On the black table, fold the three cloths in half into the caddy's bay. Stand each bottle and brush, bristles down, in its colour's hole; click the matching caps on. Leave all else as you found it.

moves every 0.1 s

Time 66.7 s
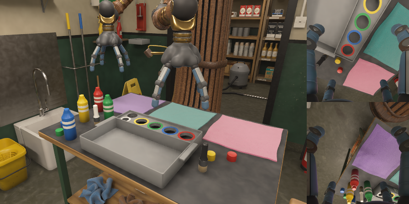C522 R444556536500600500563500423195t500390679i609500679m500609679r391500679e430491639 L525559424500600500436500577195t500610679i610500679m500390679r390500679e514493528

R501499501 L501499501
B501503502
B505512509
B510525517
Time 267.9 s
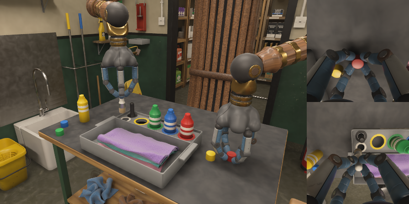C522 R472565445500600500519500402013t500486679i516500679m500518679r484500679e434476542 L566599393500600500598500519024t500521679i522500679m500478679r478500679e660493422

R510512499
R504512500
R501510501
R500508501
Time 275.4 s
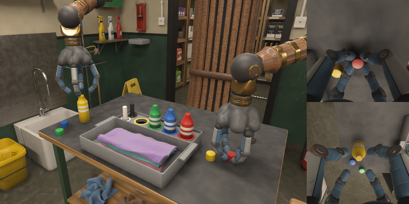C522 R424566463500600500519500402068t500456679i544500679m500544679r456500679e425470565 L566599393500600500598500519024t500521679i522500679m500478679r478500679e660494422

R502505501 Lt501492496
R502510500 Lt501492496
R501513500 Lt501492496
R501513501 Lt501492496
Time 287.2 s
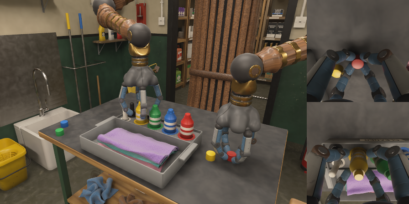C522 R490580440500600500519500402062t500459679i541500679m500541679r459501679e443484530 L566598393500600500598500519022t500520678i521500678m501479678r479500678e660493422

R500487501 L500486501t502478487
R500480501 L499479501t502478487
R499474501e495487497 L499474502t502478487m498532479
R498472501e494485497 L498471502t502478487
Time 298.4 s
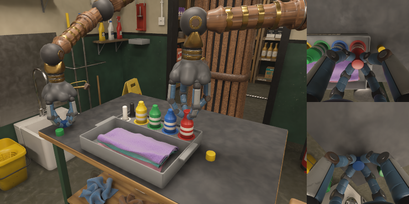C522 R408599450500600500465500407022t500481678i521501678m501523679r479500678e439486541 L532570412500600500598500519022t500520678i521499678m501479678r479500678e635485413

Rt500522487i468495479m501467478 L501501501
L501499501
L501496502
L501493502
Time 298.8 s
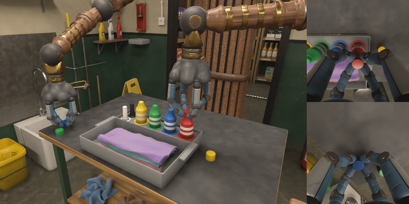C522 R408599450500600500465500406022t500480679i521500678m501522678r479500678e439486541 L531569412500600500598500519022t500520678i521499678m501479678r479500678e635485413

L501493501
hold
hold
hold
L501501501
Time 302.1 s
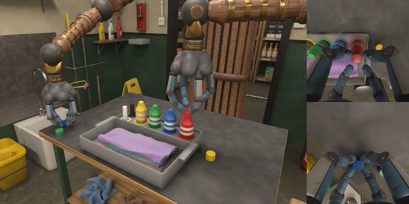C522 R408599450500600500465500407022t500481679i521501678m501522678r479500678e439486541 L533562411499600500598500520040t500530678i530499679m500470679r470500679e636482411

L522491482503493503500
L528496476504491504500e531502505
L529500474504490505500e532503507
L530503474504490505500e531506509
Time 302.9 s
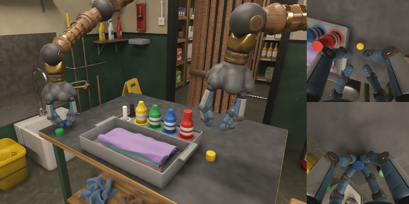C522 R408598450500600500464500407022t500481679i521501678m501522678r479500678e439486541 L551570394489599509591507541040t500530678i529499679m500470679r470500679e659487418

L500531499e492513506
L499532501e491513506
L500531502e491513506
L500524502e492511505
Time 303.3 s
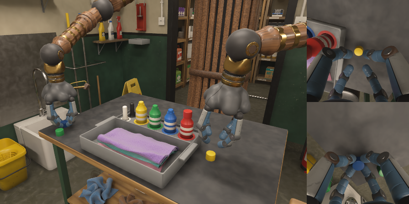C522 R408599450500600500465500407022t500481679i521501678m501522678r479500678e439486541 L551584394489599509591507541040t500530678i529499679m500470679r470500679e656493421

L500517501e493507503
L501509500
hold
hold
hold
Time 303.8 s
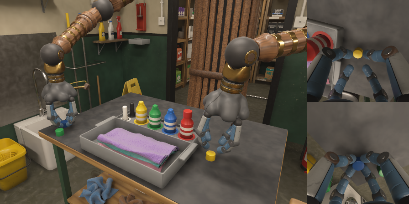C522 R408599450500600500465500407022t500481679i521501678m501522678r479500678e439486541 L551587393489599508591507541040t500530678i529499679m500470679r470500679e655495422

hold
L500499501
hold
L500499501
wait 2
L500502501
L500505502
Rt501522487i467496478m499468480r530502480 L500509502
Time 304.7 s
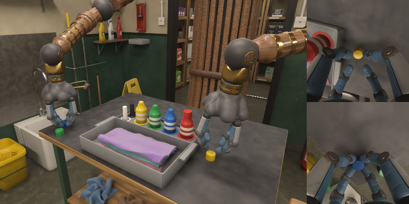C522 R408599450500600500465500407022t500481679i521501678m501522678r479500678e439486541 L551588394489599508591507541040t500530678i529499679m500470679r470500679e655496422

Rt501522487 L500511501
Rt501522487 L500511501
Rt501522487 L500510502
Rt501522487 L500508502
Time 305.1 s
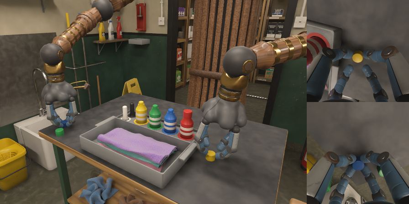C522 R408599450500600500464500407022t500480679i521501678m500522678r479500678e439486541 L550593394489599508591507541040t500530678i529499679m500470679r470500679e654498424

Rt501522487 L500507501
Rt501522487 L500507501
Rt501522487 L501507501
Rt501522487 L501505501
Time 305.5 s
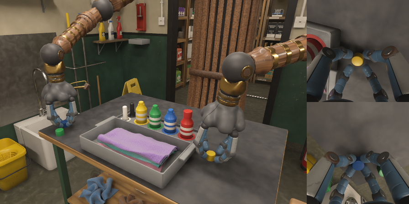C522 R408599450500600500465500407022t500480679i521501678m500522678r479500678e439486541 L550597394489599508591507541040t500530678i529499679m500470679r470500679e653499424

Rt501522487 L501503501
Rt501522487
Rt501522487 L501500501
Rt501522487
Rt501522487
Rt501522487 Lt500498500i497501500m500503500r503500500
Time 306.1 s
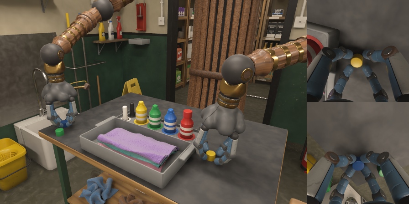C522 R408599450500600500465500407022t500480679i521501678m500522678r479500678e439486541 L550598394489599508591507541040t500530678i529499679m500470679r470500679e652500425

Rt501522487 Lt500496500i495501500m500505500r505500500
Rt501522487 Lt500496500i494500500m500505500r505500500
Rt501522487 Lt500496501i494500500m500505500r505500500
Rt501522487 Lt500496501i494500500m500505500r505500500
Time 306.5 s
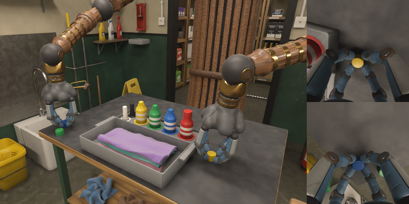C522 R408599450500600500464500407022t500480679i521501678m500522678r479500678e439486541 L550598394489599508591507541029t500525679i523500679m500476679r476500679e652500425

Rt502522487 Lt500495500i494500500m500506500r506500500
Rt502522487 Lt500494499i499500499m500501499r501500499
Rt502522487 Lt500497498i495500497m500504497r504500497
Rt502522487 Lt500495497i490500495m500509495r509500495
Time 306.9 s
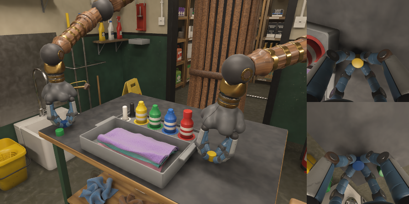C522 R408599450500600500465500407022t500480679i521501678m500522678r479500678e439486541 L550598394489599508591507541026t500522679i522500679m500477679r477500679e652500425

Rt502522487 Lt500493495i486500493m500514493r514500493
Rt502522487 Lt500492496m500513494r513500494
Rt502522487
Rt502522487r530503480 Lm501511495
Rt502522487
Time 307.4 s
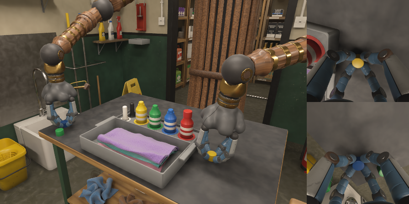C522 R408599450500600500465500407022t500480679i521501678m501522678r479500678e439486541 L550598394489599508591507541024t500522679i521500679m500478679r477500679e652500425

Rt502522487
Rt502522487 L500498501t500490495i484500492m500515493r516499492
Rt502522487 L500494500t500483491i474500485m500525486r525499486
Rt502522487 L501490500t500478487i467500478m500532479r533499479e499494495
Rt502522487 L502484500e502492494
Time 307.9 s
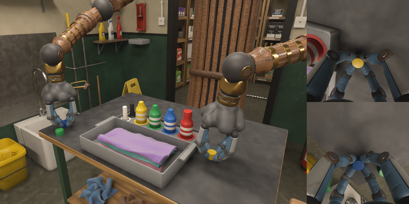C522 R408599450500600500465500407022t500480679i521501678m501522678r479500678e439486541 L550596394489599508591507541023t500521678i520500679m500479678r478500678e653499424

Rt502522487 L502479500e502492494
Rt502522487 L501476501e502491495
Rt502522487 L501474500e502490494
Rt502522487 L501467501e503487492
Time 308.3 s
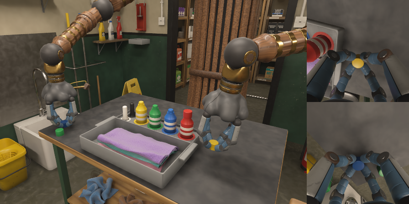C522 R408598450500600500465500407022t500480679i521501678m501522678r479500678e439486541 L551586394489599508591507541022t500521678i520500679m500479678r478500678e656495422

Rt502522487 L500461502e503485491
Rt502522487 L500458502e502483491
Rt502522487 L499458504e501483491
Rt502522487 L496459506e497484490
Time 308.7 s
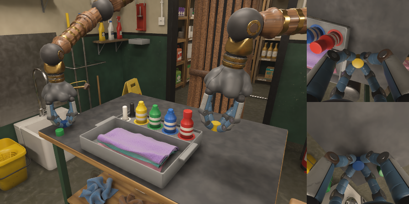C522 R408598450500600500464500407022t500480679i521501678m501522678r479500678e439486541 L550568395489599508591507541022t500521678i520500679m500479678r478500678e659488418

Rt502522487 L490463510e492487490
Rt502522487 L479475518e481493491
Rt502522487 L468487525e471499493
Rt502522487 L463494529e465502494
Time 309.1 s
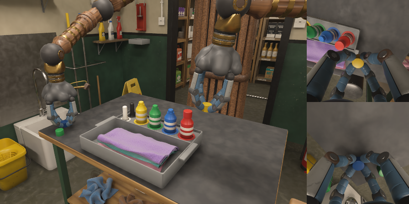C522 R408598450500600500464500407022t500480679i521501678m501522678r479500678e439486541 L542557401489599508591507541022t500521678i520500679m500479678r478500678e652484415

Rt502522487 L463496530e464503495
Rt502522487 L464497530e464504497
Rt502522487 L464496529e463503498
Rt502522487 L464496529e462502499
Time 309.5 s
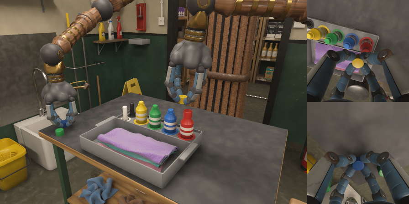C522 R408599450500600500465500407022t500480679i521501678m501522678r479500678e439486541 L525555414489599508591507541022t500521678i520500679m500479678r478500678e637485413

Rt502522487 L464496529e462502501
Rt502522487 L464497529e461501502
Rt502522487 L464497528e461500503
Rt502522487 L466498527e463500504
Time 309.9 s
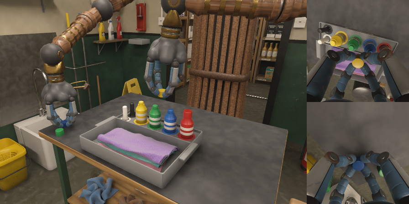C522 R408599450500600500465500407022t500480679i521501678m501522678r479500678e439486541 L508554426489599508591506541022t500521678i520500679m500479678r478500678e620485414

Rt502522487 L469499525e465501506
Rt502522487 L471500524e467501507
Rt502522487i467496477 L472501522e468501508
Rt502522487 L478500518e474500507
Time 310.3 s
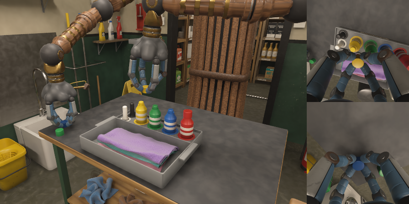C522 R408599450500600500465500407022t500480679i521501678m501522678r479500678e439486541 L494555437489599508591506541022t500521678i520500679m500479678r478500678e605485416

Rt502522487 L485500513e482500505
Rt502522487 L493499507
Rt502522487
Rt502522487
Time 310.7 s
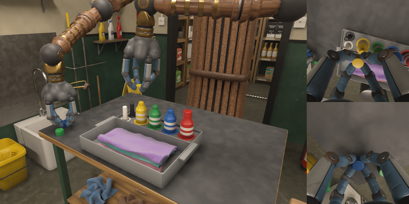C522 R408599450501600500465500407022t500480679i521501678m500522678r479500678e439486542 L490555440489599508591507541022t500521678i520500679m500479678r478500678e601485417

Rt502522487
Rt502522487
Rt502522487
Rt502522487
Rt502522487 L502500500
Rt502522487
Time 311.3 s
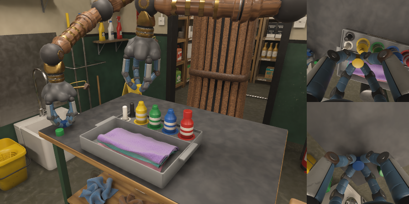C522 R408599450501600500464500407022t500480679i521501678m500522678r479500678e439486542 L490555440489599508591507541022t500521678i520500679m500479678r478500678e601485417

Rt502522487
Rt502522487
Rt502522487
Rt502522487 L502500500
Rt502522487 L502503500499499499500
Rt502522487 L502507499
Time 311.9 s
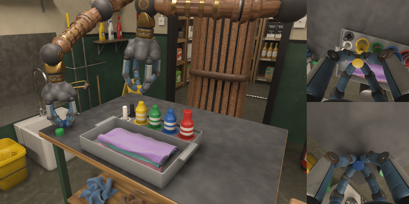C522 R408599450500600500464500407022t500480679i521501678m500522678r479500678e439486542 L490556440490599507591506542022t500521678i520500679m500479678r478500678e601486418

Rt502522487 L502511500498500498500
Rt502522487 L502512500
Rt502522487m499469481 L502511501499500499500
Rt502522487 L502510500499500499500
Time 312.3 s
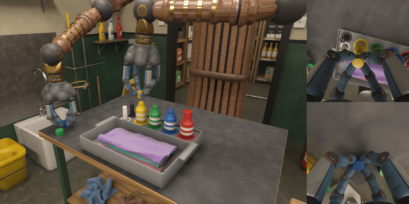C522 R408599450501600500465500407022t500481679i521501678m500522678r479500678e439486542 L490561439492600505591505542022t500521678i520500679m500479678r478500678e599487419

Rt502522487 L502510500
Rt502522487 L502508500
Rt502522487 L501505501t500478487i467499479r533498479
Rt502522487 L501503500
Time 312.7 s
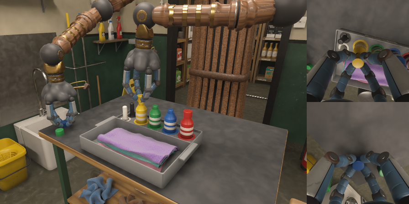C522 R408599450500600500465500407022t500481679i521501678m500522678r479500678e439486542 L490565440492600505591505542022t500521678i520500679m500479678r478500678e599489420

Rt502522487
Rt502522487
Rt502522487
Rt502522487
Rt502522487
Rt502522487 L501500501
Rt502522487 L502501501
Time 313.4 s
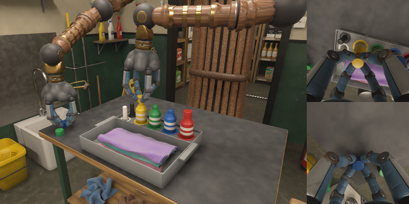C522 R408599450501600500465500407022t500481679i521501678m500522678r479500678e439486542 L490566439492600505591505542022t500521678i520500679m500479678r478500678e599489420

Rt502522487 L502502500
Rt502522487 L501503500
Rt502522487 L501503500
Rt502522487 L502503501e497498500
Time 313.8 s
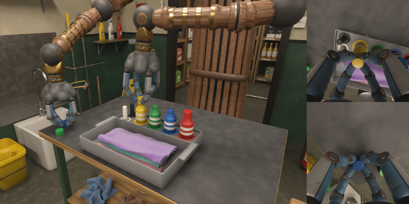C522 R408599450501600500465500407022t500481679i521501678m500522678r479500678e439486541 L490567439492600505591505542022t500521678i520500679m500479678r478500678e599490420

Rt502522487 L502503501
Rt502522487 L502503500
Rt502522487 L502503500
Rt502522487 L502502500
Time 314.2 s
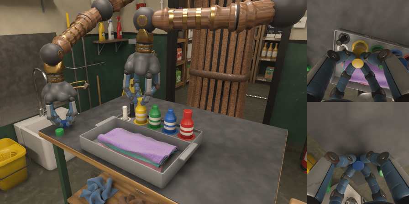C522 R408599450500600500464500407022t500481679i521501678m500522678r479500678e439486541 L491568439492600505591505542022t500521678i520500679m500479678r478500678e599489420

Rt502522487 L501504500
Rt502522487 L501505500
Rt502522487i466496477 L502506501
Rt502522487 L502508501
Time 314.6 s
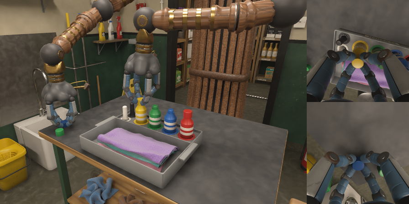C522 R408599450500600500464500407022t500481679i521501678m500522678r479500678e439486541 L490568439492600505591505542022t500520678i520500679m500479678r479500678e599489421

Rt502522487 L502509500
Rt502522487 L502510500i467500478m500532479r532500479
Rt502522487 L502511501
Rt502522487 L502511501
Rt502522487 L502512500
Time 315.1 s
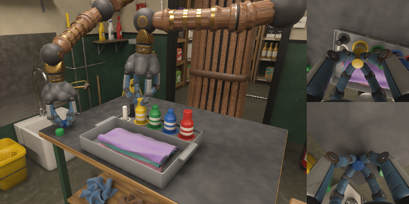C522 R408598451500600500464500407022t500481679i521501678m500522678r479500678e439486541 L490569439492600505591505541022t500520678i520500678m500479678r479500678e599490421

Rt502522487
Rt502522487
Rt502522487
Rt502522487
Rt502522487
Rt502522487 L502510501
Rt502522487 L502507501
Rt502522487 L502504501
Rt502522487 L502501501
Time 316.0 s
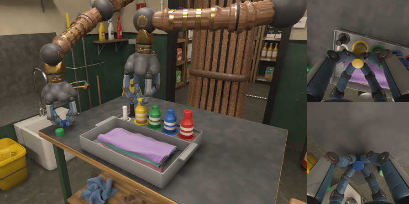C522 R408599450501600500465500407022t500480679i521501678m500522678r479500678e439486541 L490569439492600505591505542022t500521678i520500678m500479678r479500678e599490421

Rt502522487i467496477 L502498500
Rt502522487i466496477 L502495500
Rt502522487 L502494501
Rt502522487
